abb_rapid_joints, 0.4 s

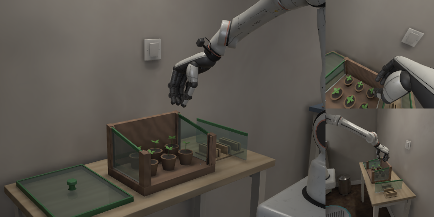R joints 16 8 107 28 40 -44, 664 -46 256, 4 27 -96, 100 -5 3, 21, tips 21 46 177, 30 88 179, 5 87 178, -18 88 173, -39 91 155. Torso joints 481. Base. Camera -300 971 575, 70 -67 -24, -69 -72 0
MoveAbsJ [15.9,8.1,106.9,28.1,40.3,-44.5], vmax, fine, tool0;
g_MoveTo 20.7;
Set_thumb [21.0,45.6,176.8];
Set_index [30.1,87.7,178.7];
Set_middle [5.5,87.5,178.2];
Set_ring [-17.9,88.2,172.8];
Set_little [-38.8,90.9,154.7];
Set_torso [480.6];
Set_base [0.0,0.0,0.0];

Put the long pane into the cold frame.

MoveAbsJ [17.7,4.1,112.6,12.1,26.2,-3.2], vmax, fine, tool0;
g_MoveTo 20.5;
Set_thumb [20.8,45.7,176.8];
Set_middle [5.5,87.3,178.2];
Set_ring [-17.9,88.1,172.8];
Set_base [-0.1,-0.1,0.0];
